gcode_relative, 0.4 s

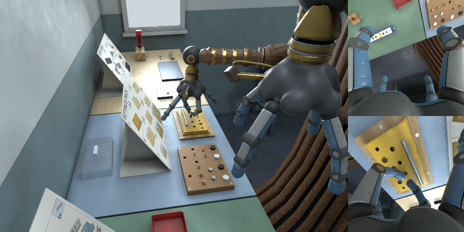R 446 -378 51, 0 0 -100, 21 -98 0, 13, tips 0 -16 163, 145 0 158, 0 16 163, -145 0 158. L 491 239 362, 0 0 -100, 26 -97 0, 195, tips 0 110 179, 110 0 179, 0 -110 179, -110 0 179. Base. Camera 785 516 672, -23 -80 -56, -96 28 -2

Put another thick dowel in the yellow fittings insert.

T1 G91 G1 X14.9 Y57.3 Z21.3 A0.2 B-0.4 C1.7 S12.8
T2 G91 G1 X-0.1 Y0.3 Z0.0
